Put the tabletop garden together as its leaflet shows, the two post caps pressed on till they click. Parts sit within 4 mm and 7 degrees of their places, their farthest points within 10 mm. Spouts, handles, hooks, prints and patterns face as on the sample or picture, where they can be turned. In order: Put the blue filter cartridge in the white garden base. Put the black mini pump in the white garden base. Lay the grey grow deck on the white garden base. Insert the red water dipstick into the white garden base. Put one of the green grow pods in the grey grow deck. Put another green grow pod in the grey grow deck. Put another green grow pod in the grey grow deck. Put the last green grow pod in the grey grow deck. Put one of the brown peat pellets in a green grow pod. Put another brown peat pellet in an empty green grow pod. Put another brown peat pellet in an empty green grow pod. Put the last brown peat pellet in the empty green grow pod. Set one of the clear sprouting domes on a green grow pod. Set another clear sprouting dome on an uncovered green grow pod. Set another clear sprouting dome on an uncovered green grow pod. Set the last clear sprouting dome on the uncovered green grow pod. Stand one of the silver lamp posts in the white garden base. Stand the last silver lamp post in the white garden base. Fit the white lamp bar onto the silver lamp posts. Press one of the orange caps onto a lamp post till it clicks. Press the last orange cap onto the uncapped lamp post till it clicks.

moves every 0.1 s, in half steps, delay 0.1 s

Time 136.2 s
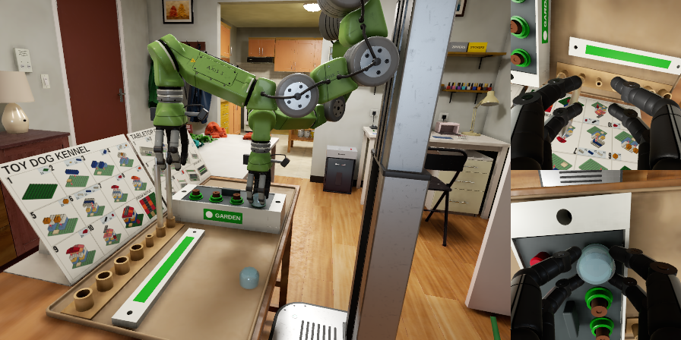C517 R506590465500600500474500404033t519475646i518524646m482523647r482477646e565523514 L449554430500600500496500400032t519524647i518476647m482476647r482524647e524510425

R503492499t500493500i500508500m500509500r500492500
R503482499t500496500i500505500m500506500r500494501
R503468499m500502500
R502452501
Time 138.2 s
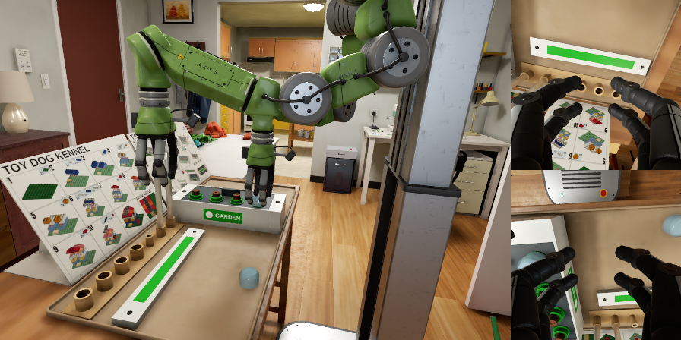C517 R505578430500600500474500403045t519469646i518530646m482531647r482469647e565519479 L449554395500600500496500400032t519524647i518476647m482476647r482524647e524510390

B487552500
B488548501
B489542501
B492533500
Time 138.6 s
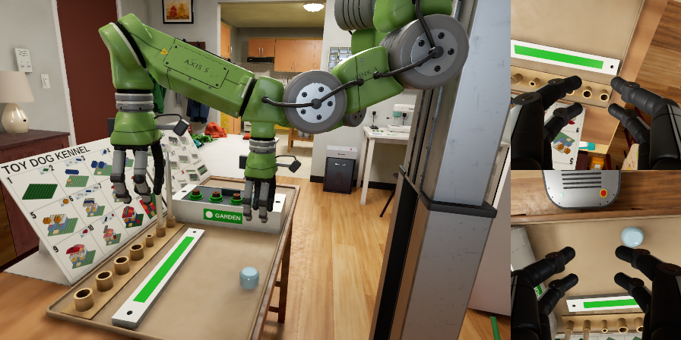C517 R505578406500600500474500403045t519469646i518530646m482531647r482469647e564519457 L449554370500600500496500400032t519524647i518476647m482476647r482524647e523510368

B494524500
B497513500
hold
L502498508
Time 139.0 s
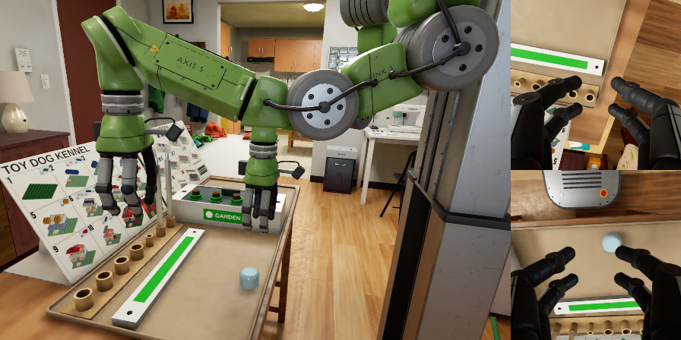C517 R505578401500600500474500403045t519469646i518530646m482531647r482469647e565519451 L449554365500600500496500400032t519524647i518476647m482476647r482524647e523510361

hold
hold
hold
hold
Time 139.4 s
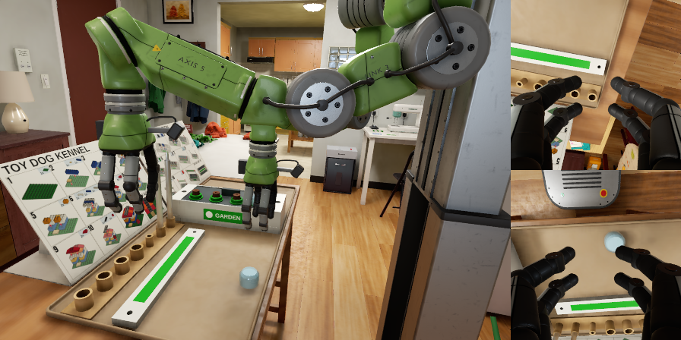C517 R505578402500600500474500403045t519469646i518530646m482531647r482469647e564519451 L449554366500600500496500400032t519524647i518476647m482476647r482524647e523510361

hold
hold
hold
R500512507 L502498504
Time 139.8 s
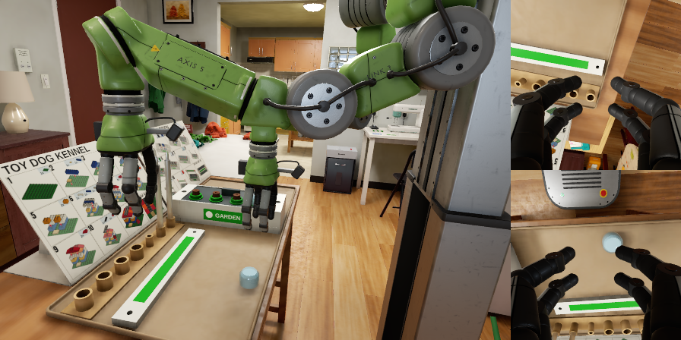C517 R505578402500600500474500403045t519469646i518530646m482531647r482469647e564519451 L448554366500600500496500400032t519524647i518476647m482476647r482524647e523510361

R499528506
R491550488
R482568468
R481570462
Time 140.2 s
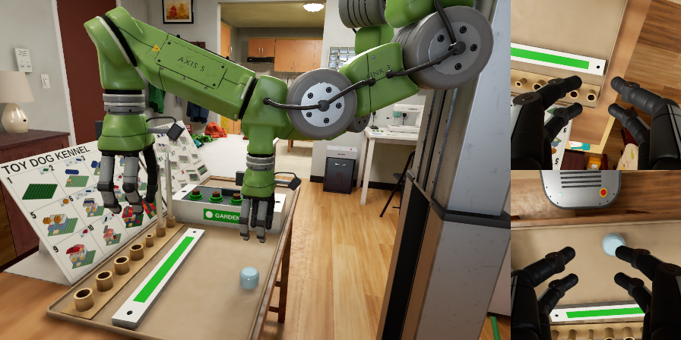C517 R502589399501600500474500403045t519469646i518530646m482531647r482469647e561522448 L449554366500600500496500400032t519524647i518476647m482476647r482524647e523510361

R485560467
R490540478
R496524488
R500510496
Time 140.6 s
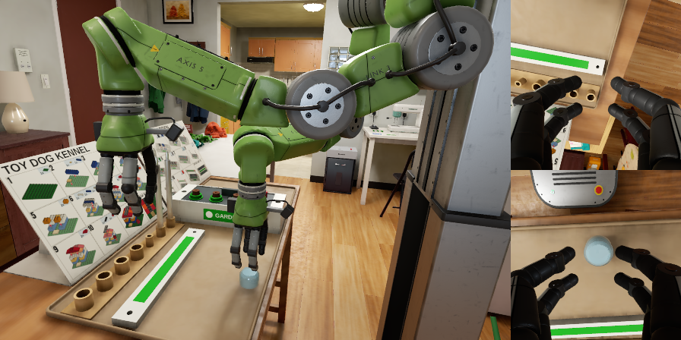C517 R499599393500600500474500403045t519469646i518530646m482531647r482469647e557525444 L448554366500600500496500400032t519524647i518476647m482476647r482524647e523510361

R503502499
hold
hold
R502510501
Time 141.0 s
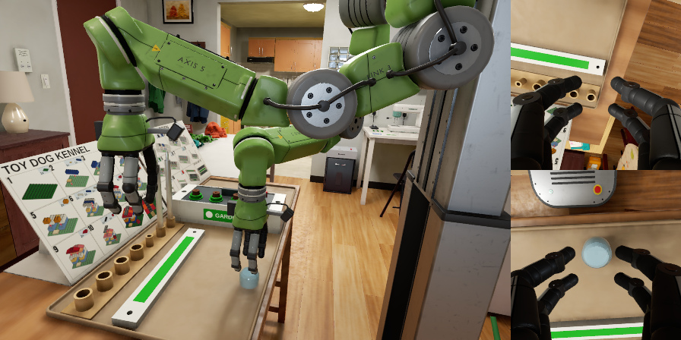C517 R500599393500600500474500403045t519469646i518530646m482531647r482469647e557525444 L449554366500600500496500400032t519524647i518476647m482476647r482524647e523510361

R502520501500502500500
R500532500
R500540500
R503532499
